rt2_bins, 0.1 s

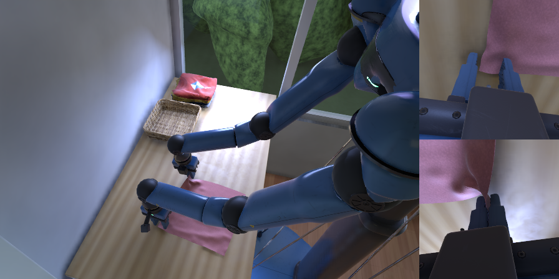R 523 -87 25, -17 -14 -98, 99 0 -17, 6. L 555 154 21, -9 1 -100, -99 7 9, 32. Base. Camera 264 551 1036, 18 -64 -75, -95 -31 3

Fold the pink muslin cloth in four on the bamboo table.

0 128 128 128 128 128 128 255 128 128 127 128 128 128 168 128 128 128
